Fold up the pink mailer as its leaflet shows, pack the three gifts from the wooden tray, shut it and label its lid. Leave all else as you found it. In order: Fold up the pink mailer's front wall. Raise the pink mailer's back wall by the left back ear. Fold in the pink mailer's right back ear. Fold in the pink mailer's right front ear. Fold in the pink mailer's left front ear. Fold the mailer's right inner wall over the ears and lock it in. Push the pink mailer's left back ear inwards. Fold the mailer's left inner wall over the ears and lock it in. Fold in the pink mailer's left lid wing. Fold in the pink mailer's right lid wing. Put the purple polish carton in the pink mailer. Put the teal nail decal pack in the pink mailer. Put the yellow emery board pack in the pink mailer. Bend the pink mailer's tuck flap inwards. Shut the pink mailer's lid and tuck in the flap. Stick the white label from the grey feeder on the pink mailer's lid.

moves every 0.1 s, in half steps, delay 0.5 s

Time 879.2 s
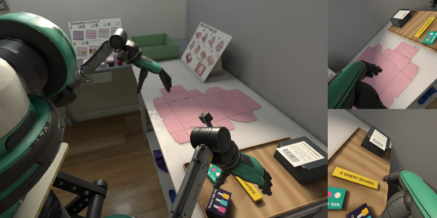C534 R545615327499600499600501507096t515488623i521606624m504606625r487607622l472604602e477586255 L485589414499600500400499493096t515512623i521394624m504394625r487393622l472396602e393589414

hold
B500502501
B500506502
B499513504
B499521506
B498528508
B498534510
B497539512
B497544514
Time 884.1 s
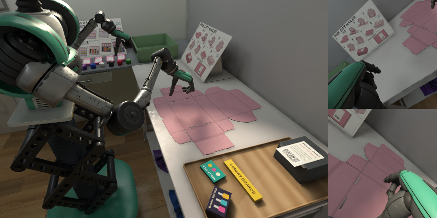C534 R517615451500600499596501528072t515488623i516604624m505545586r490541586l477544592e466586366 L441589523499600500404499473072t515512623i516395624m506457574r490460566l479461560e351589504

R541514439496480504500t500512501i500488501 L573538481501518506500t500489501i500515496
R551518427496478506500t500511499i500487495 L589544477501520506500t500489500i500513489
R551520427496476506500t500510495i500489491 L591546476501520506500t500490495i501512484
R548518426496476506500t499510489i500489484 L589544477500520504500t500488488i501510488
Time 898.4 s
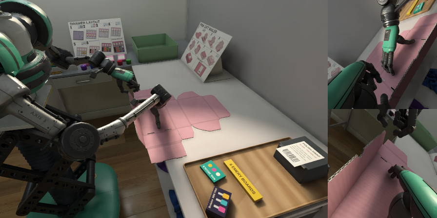C534 R481637429502600502473499596096t512467608i521629607m505622613r487631604l469625584e438587341 L454617458522597505405521523014t517474607i517432607m506456574r490460567l479461559e352587511

R487510496 L594524531486524482500
R496514500502500495500 L593524529486524482500
R500518500 L590524528484526481500
R500520500 L590526528486526480500
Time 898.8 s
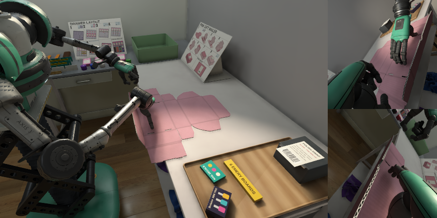C534 R475636427527596508476499597096t514464607i521629607m504629609r487631604l469625584e430590329 L455616475530595496416528546014t517474607i517432607m506456574r490460567l479461559e346562526

R501522497 L591526530486526480500
R499520498 L587538521490522485500
Ri500500501 L575560507493518490500
Rt501500501 L555566485498512496500
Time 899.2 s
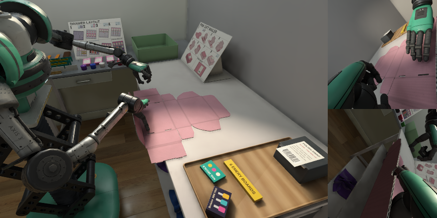C534 R472637426539591511476498597096t515464606i521629607m504631608r487631604l469625584e425591323 L473620483538591481428542556014t517474607i517432607m506456574r490460567l479461559e358571522

Rt502500501 L534542465
L520516456
Rt502501501m501499501 L514504453
R502500499501500502500t501501501 L513502460
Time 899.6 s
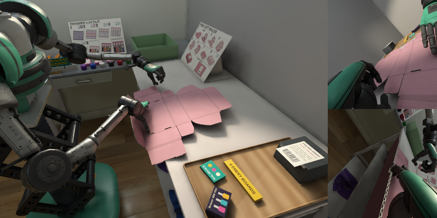C534 R472641426540591511476498597096t514463606i521630606m504631608r487631604l469625584e424592324 L493627487544582463447557563014t517474607i517432607m506456574r490460567l479461559e385585505

R502488499500500504500i501499500 L509502478
R505476497499500507500t502501501 L504502494500500500500
R511468495498500510500 Lt501500499
R523472484497498515500t500500499
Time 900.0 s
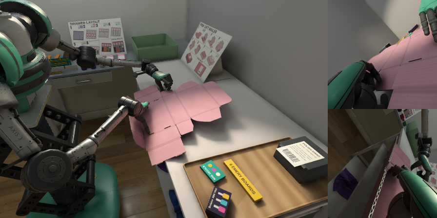C534 R472641426540591511476498597096t514463606i521630607m504631608r487631604l469625584e424592324 L499633481543581461450558565014t517474607i517432607m506456574r490460567l479461559e392585499

R544482467494498523500
R562490455492496529500m499500499
R570494451491496531500i500501500 L500500500
R560498459492496529500
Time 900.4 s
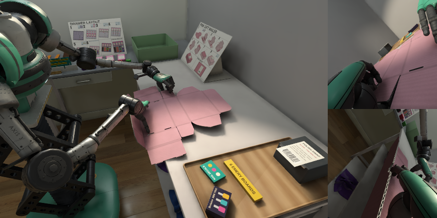C534 R473638426537592511476498597096t516464607i521629607m505630609r487631604l469625584e426590324 L501634476543581461450557565015t517474607i517432607m506456574r490460567l479461559e393586497

R537508472494498519500
R516520487497498508500
R504528496
R500532500500500500500
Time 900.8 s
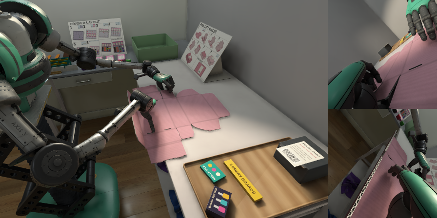C534 R480635420524597507475499597096t516464606i521629607m504630608r487631604l469625584e431587325 L501634476543581461450557565015t517474606i517432607m506456574r490460567l479461559e393586497

R498532501
R498530501m500500501 L501490493500502500500
R499526498t500501502 L505472479503506496500t500500501
Ri499499500m501499502 L511458465504510496500
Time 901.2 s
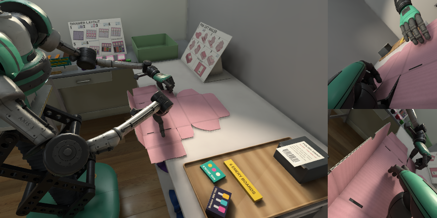C534 R488637414510599504473499596096t515464606i521630607m504630608r487631604l469625584e436584329 L501634476543581461450557565015t517474606i517432607m506456574r490460567l479461559e392586497

Ri499499501 L515460454503514496500t500499500
Rt500502503m501498503 L516472447500514500500e520488495
Ri500498501 L518484442498512501500
Rm501497503 L518498439498510501500t500497498
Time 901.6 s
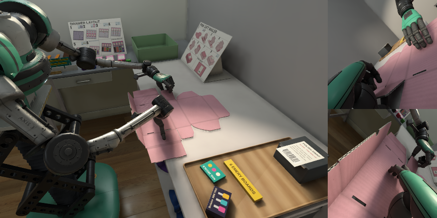C534 R488640414510599504473499596096t515463605i521631607m504631607r487631604l469625584e436585331 L501633475543581461450557565015t517474606i517432607m506456574r490460567l479461559e393586497

Rt499503503i500498501m501497503 L519514441500508500500
L518528446500506500500
Rm501496504 L515540454500504500500
Rt500503504 L512540467t501499500
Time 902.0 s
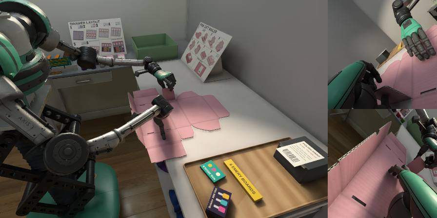C534 R488640415511599504473499596096t515462605i521631606m504632607r487631604l469625584e436585331 L503626467542581459457557570017t517476608i517432607m506456575r490460567l479461559e395585497

Ri499498502 L507526483t501499500
Rt500504504m501495504 L504502503504502503500
L496480522509508504500
Rt499504504 L493468535515512508500
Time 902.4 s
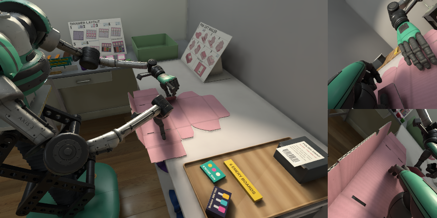C534 R488640414511599504473499596096t515463605i521630606m504632607r487631604l469625584e436585331 L506628454539581456462558572014t517473606i517432607m506456574r490460567l479461559e401585489

Rm501494504 L491470540521514510500
L490480543526514511500t500501500
Ri500498501 L490488543531514513500
L495494538534512514500
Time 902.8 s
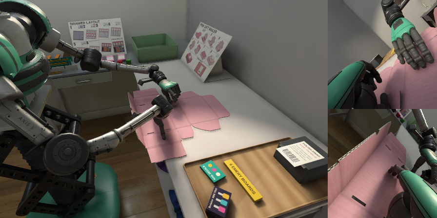C534 R488640414511599504473499596096t515463605i521630607m504632608r487631604l469625584e436585331 L507631451538582457462556574013t517472606i517432607m506456574r490460567l479461559e403584489

Rm501494504 L502496530536512513500e522458513
Rm501493504 L505498524536510513500e528458506
Rt499505504 L506498521536508513500
L506498517530506510500
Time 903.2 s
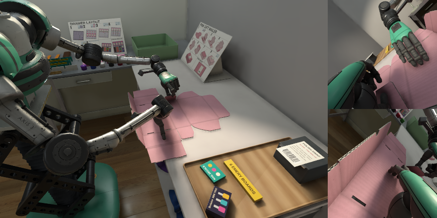C534 R488640415511599505473499596096t515463605i521630607m504632608r487631604l469625584e436585331 L504626460529590467467541585013t517473606i517432607m506456574r490460567l479461559e404578495

L505500511516504505500
L504502504505502502500
Rm501492505
hold
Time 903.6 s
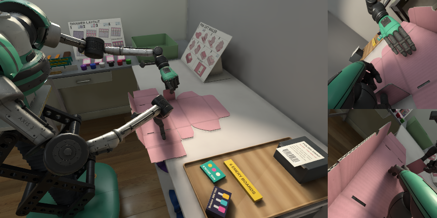C534 R488640415511599505473499596096t515463605i521630607m504632608r487631604l469625584e436585331 L503625466520597486471520594014t517473606i517432607m506456574r490460567l479461559e408572496

hold
Rt499505505
hold
Ri500499501m501491505 L504504500
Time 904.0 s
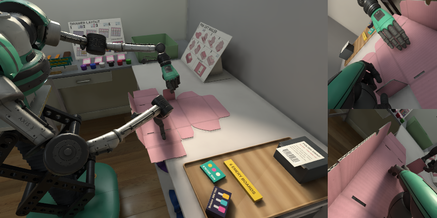C534 R488640415511599505473498596096t515463605i521629607m504631607r487631604l469625584e436585331 L503625469515599499473505596014t517473606i517432607m506456574r490460567l479461559e411568496

hold
L504504500
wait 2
R498528496 L505502502t500496500i500505500
R498528496496500502500i501499501m501490505
R498530496 Li500505500
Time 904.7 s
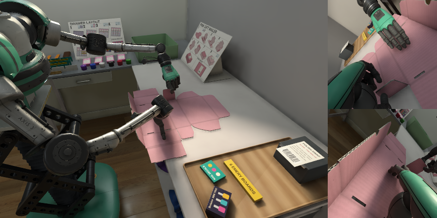C534 R488640415511599505473498596096t515463605i521630607m504631608r487631604l469625584e436585331 L503625469515599499473505596014t517473606i517432607m506456574r490460567l479461559e411568495

L504502500500502500500t500498500i500505500
R498532496494498501500t500506505m501490506 Li501505500
Lt500498500i501505500
R498534496494500501500m501489506 L505504502t500497500i500505500
R496534497492500502500 Lt500497500i500505500
Ri500498501 L507502501t500497500i500505500
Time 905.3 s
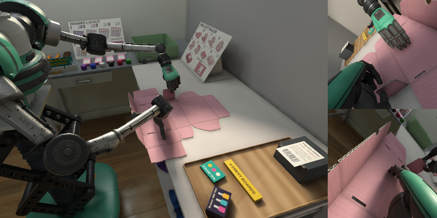C534 R488640415511599505474498596096t515463605i521630607m504631607r487631604l469625584e436585331 L504625469515599499473505596008t517469606i518437608m506456574r490460567l479461559e412568495

R498536496m500489507 L507502501501502502500t500497500i501505499
R498536496489500501500m500488507 Lt500497500
R496538497 L503502501500502500500t500497500i500502500
Rm500488508 L489492496501500493500t500498498i500503498r500500499
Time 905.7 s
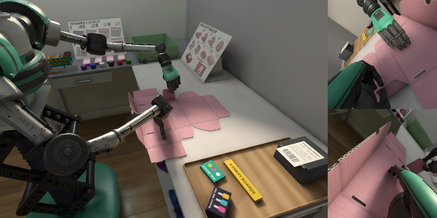C534 R488640415511599504474499596096t515463605i522630607m504631607r487631604l469625584e436585331 L504625469515599499474505596002t517466606i518443608m506456574r490460567l479461559e412567494

L471484492503498487500t502492495i502509494m500500497r500500497l500499498
Ri500499502 L456482489503496485500t502486490i503514489l500500497
R498538496m500487508 L451488487503496485500t502484490i503515489m500500497r500500497
L449494483503496485500t503483490i504516489m500500497r500500497l501500498
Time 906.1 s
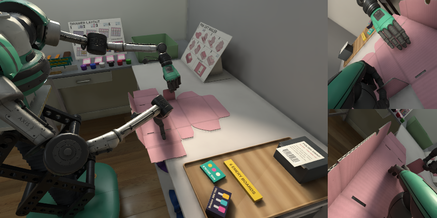C534 R488640415511599504474499596096t515463605i521630607m504631607r487631604l469625584e436585331 L504625469515599499475505597000t517464606i519448608m506457574r490460567l479461559e413567493

Ri499497502m499486509 L448502481503494485500m500500497r500500497l501499498
Rt503506506 L450512481504492489500i504517488m500500497r500500497l501499498e439506540
Rm498485509 L452522480501490493500i504517487m500500497r500500497l500500498
L458528479499484498500
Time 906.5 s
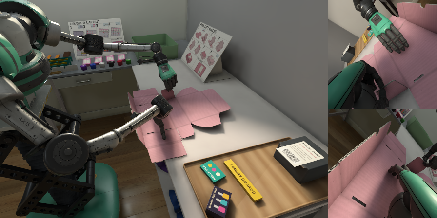C534 R488640415511599504473499596096t514463605i521630607m504632607r487631604l469625584e436585331 L499622467522597501474505596000t517463606i519449607m506456572r490460564l479461557e404570502

Rt504505505i498497502m497484509 L465532480497480504500m500500497r500499497l500500498
Rt505505505 L478530480496474509500
L489528483495470512500
Rm497483509 L501522484495470512500i504517486m500499498r500499499l500499499
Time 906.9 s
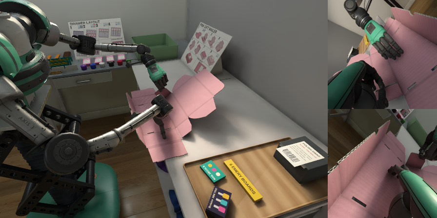C534 R488640415511599505472499596096t513463605i522630607m506632607r487631604l469625584e436585331 L489621464533594506470505595000t516462606i519449609m506456568r490460561l479460555e391573512

Rt506506505 L507516487496470509500
L512512489496472509500
Ri499496501 L512512489494472510500t503484491r499499499l500499499
Rt506506505m497482509 L512512489494472510500
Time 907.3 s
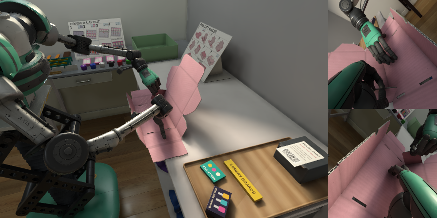C534 R488640415511599505472499596096t513463605i521630607m505632607r487631604l469625584e436585331 L481625460531595509455506589000t517462605i519449609m507456565r490459557l479460552e384575514

L511512490495474507500
Rm496482509 L508518494496482506500
Rt506506505 L505524497
Ri501499502m496481510 L504530500
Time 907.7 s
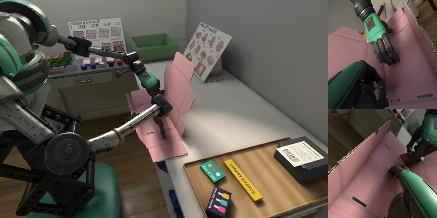C534 R488640415511599505472499596096t514463605i521630607m505632607r487631604l469625584e436585331 L481626458525596512439506579000t517462605i519449609m507455563r490459557l478459551e384577513

Rt507506505 L505532502
hold
Ri502499501m500481509
hold
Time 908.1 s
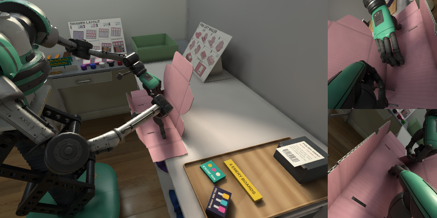C534 R488640415511599505471499596096t514463605i520628607m505632607r487631604l469625584e436585331 L483627456519597512427506568000t516462605i519449609m507455563r490458556l478458551e385579510

Rt504506505i503499501m501481509
Ri503500501
Rm501481509 L504518504
Rm501481509 L504526504
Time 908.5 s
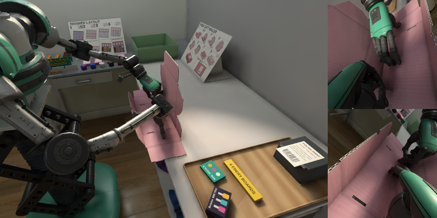C534 R488640416511599505472499596096t516463605i519629608m501631608r487631604l469625584e436585331 L482630455519598512426506567000t517462605i519449609m507455563r490458556l478458551e385580509

Ri502499500m502481508 L504532503t503484492i504517485r500499500
Rt503507505 L504532503
Rt502507505m503481508 L502534504
Rt501507505m504481509 L500534504t503482489i503516488
Rt500507505
Rm505482509
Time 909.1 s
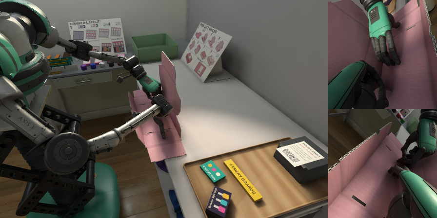C534 R488640416511599505473499596096t516463605i521630607m501631608r487631604l469625584e436585331 L482631455519598512426506567000t517462605i519449608m507455563r490458556l478458551e385580509

Rt500506505
Rt499506505m505483509
R498540492487496502500 L499528507498498505500
R495540491487494502500i500500501m506483509 L496526506
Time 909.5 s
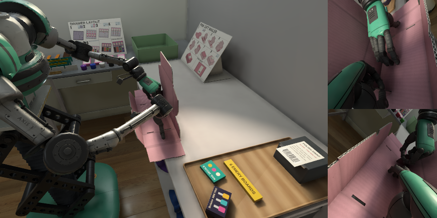C534 R488640415512599505474499596096t517463605i522630607m501629608r487631604l469625584e436586331 L482632454520597512427507568000t516463606i520450607m507455562r490456555l478458550e385581509

Rt499506505 L494524505498496505500
R494540492487492502500t498506504m507483508 L490522503498494505500
R494540492487490502500t497506504i499499500 L488522504498492505500
R494540492m507483508 L488522504498492505500
R495540491487494502500 L493522504
Rm508484508
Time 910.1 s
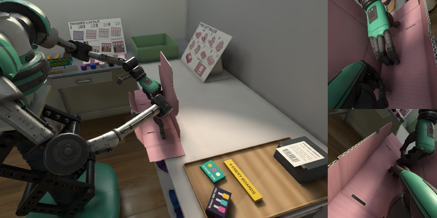C534 R488640415512599505473499596096t517463605i522630607m502630608r487631604l469625584e436586331 L482631454520597512426507567000t516463606i520450607m507455562r490456555l478458550e385581509

Ri499499501
Rt498506504
hold
R495520489486498507500m508484509 L500528504
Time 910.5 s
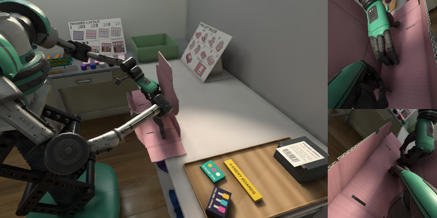C534 R488640415511599505471498596096t515463605i521630607m502630608r487631604l469625584e436585331 L480631454519597513423507564000t516463607i520450608m507455562r490456555l478458550e383582509

R494488488482502518500 L502538504
R501468470481504521500 L503542505
R513466442485502514500t500499500m504487505
R522474415488500506500t501496498i499501499m498505497
R526484401490500503500t502495497i499501499m498513493
R528488396491500500500m498513493
